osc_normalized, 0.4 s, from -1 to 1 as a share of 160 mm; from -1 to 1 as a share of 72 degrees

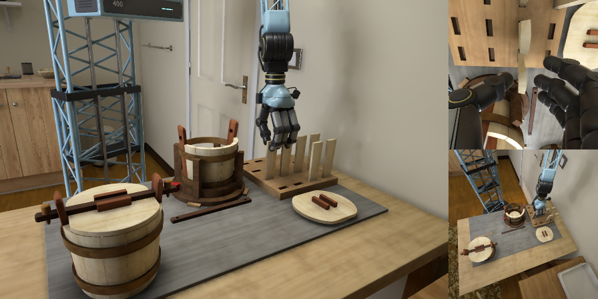R 659 144 170, 6 -1 -100, 94 -35 6, 30, tips 0 -27 176, 30 37 178, 0 26 178, -30 36 178. Base. Camera 1130 -682 471, -59 73 -34, 77 63 3

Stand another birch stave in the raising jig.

[0.000, 0.000, 0.000, 0.000, 0.000, 0.000, 0.83, 0.000, 0.062, -0.001, 0.000, 0.000, 0.000, 0.000, -0.046, 0.003, 0.000, 0.000, 0.000, 0.000, 0.000, 0.000]
